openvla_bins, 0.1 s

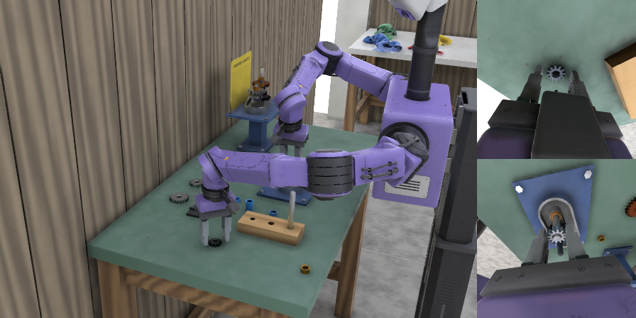R 160 3 1666, 8 79 61, -92 -18 34, 33. L -61 203 1432, -2 91 42, 94 -13 33, 48. Base. Camera 807, 2 -91 -42

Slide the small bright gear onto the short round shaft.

128 135 131 128 128 128 79 128 128 128 128 128 128 130 128 128 128
